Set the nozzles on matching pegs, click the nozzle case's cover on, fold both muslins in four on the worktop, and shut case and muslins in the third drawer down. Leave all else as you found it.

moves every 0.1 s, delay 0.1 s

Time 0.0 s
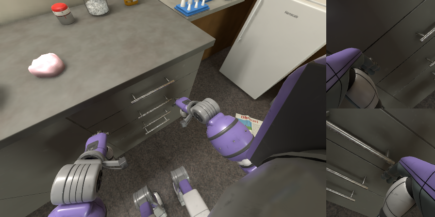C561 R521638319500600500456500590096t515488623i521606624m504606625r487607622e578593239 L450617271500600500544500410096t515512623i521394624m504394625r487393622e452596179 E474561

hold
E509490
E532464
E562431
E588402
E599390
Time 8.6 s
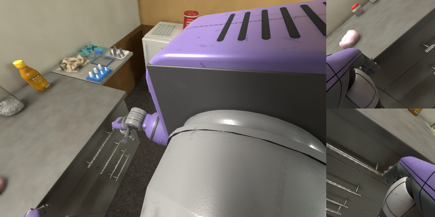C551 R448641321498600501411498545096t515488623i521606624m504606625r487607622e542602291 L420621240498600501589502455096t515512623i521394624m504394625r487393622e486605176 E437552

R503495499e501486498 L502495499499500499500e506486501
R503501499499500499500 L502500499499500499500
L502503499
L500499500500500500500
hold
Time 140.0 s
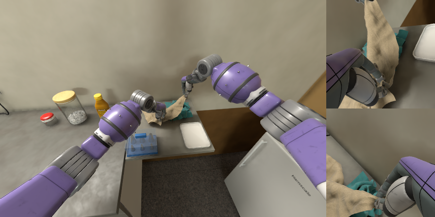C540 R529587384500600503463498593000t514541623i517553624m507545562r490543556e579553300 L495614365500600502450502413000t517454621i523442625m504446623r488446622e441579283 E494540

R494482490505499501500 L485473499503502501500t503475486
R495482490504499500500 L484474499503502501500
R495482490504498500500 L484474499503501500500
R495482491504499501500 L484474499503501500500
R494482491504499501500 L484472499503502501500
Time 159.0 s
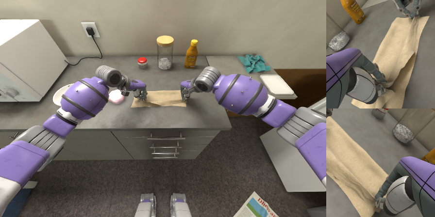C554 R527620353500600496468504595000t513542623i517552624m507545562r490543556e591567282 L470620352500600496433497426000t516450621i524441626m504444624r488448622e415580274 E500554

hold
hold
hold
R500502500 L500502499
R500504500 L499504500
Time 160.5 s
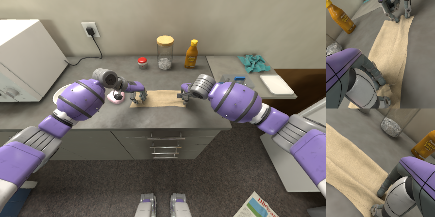C554 R527622352500600500488500599010t515529624i516563625m506543574r490540566e589572280 L468622351501600500420500440023t515472624i521433625m504435625r488434622e413579274 E500554

R499500498500507499500i499503500 L497500499500506500500t500510500i500495500m500493500r500493500
R499500498500506500500i499504500 L497500499500506500500t500506500i501500500m500497500r500497500
R499500498500504500500t500499500 L497500499500505500500t500511499i500494500m500492500r500492500
R500501498500503500500t500498500i500504500 L497500499t500506499i500498500m500497500r500497500
L497501499t500507500i500493500m500493500r500493500
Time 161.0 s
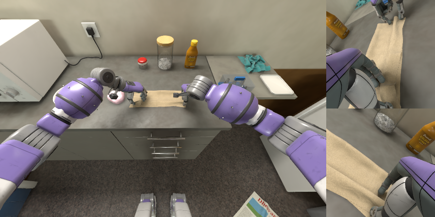C554 R527622351500600500498500600015t515526624i515568625m506543574r490540566e587573279 L467622351500600500414500448045t515485624i521426625m504426626r488425622e412577275 E500554

R500500499t500496500i500503500 L498500499t500500501i500496500m500496500r500497500
R500500498t500496500 L498500499t500502501i500493500m500493500r500493500
R500500498t500494500i500503500 L498500499t500499500i500496500m500497500r500497500
R500500498t500495501 L498500499t500504500i500494500m500494500r500494500
Rt500498500 L498500499
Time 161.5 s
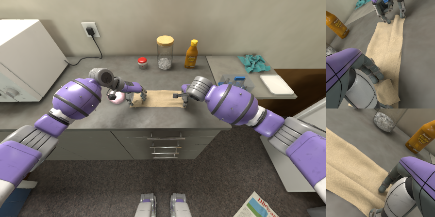C554 R527622350500600500498500600022t515521624i515572625m506543574r490540566e587574279 L465622350500600500414500448053t515487624i521419625m504420626r488419622e411577274 E500554

L498500499
Rt500501500
Rt500501500
hold
Rt500507499i500494499m500500499r500500499
Rt501512498i501489498m500500497r500500497
Rt501513498i501488498
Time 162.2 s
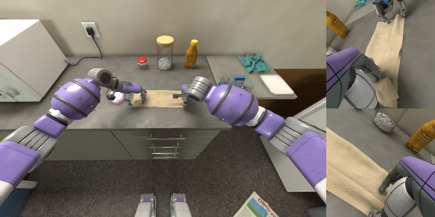C554 R527622350500600500498500600019t515523624i515570625m506543574r490540565e588574279 L465622350500600500414500448060t515491624i521416625m504416626r488415622e411577274 E500554

Rt500507499i500494499m500500497r500500497
Rt500502500i500499500m500500497r500500497
Rt499488502i499512502m500500502r500500503
Rm500499503
hold
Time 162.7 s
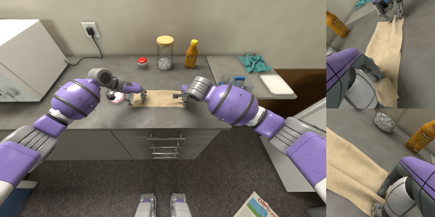C554 R527622350500600500498500600009t516530623i516564624m506543570r490540562e588574279 L465622350500600500414500448060t515491624i521416625m504416626r488415622e411577274 E500554

Rm500500502
Rt500498500
Rt500498500m500501501
hold
R501496500500499500500 L500497500500501500500
R502489500500498500500 L500490500500502500500
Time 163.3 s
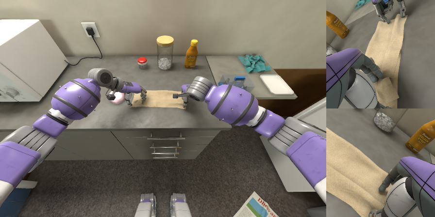C554 R527621350500600500498500600024t515520624i515574625m506543574r490540566e588573279 L465622350500600500414500449060t515491624i521416625m504416626r488415622e411577274 E500554

R503481500500497500500e508489504 L501483500500503500500
R505474500500496500500t500501500 L503479501500505500500
R510473500501494499500 L508481502500507500500
R515474501501492500500 L515484504500509500500
R520476502502490500500 L520489504500512501500t500499500i500501500m500501500
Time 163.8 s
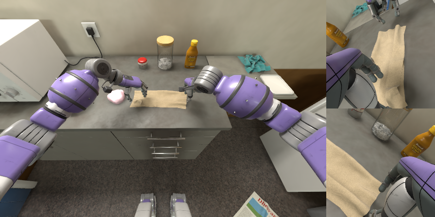C554 R530610350501600501490499599023t515520624i515574625m506543574r490540566e592568280 L467613350500600500410500457060t515491624i521416625m504416626r488415622e411574277 E500554

R523478502502489500500 L523491505500513500500
R524479501502489499500 L524492506500513500500r500501500
R523477502502489500500 L524492506500513500500
R523478502502489500500 L524493506500513500500m500501500
R524478502502489500500 L524493506500513500500
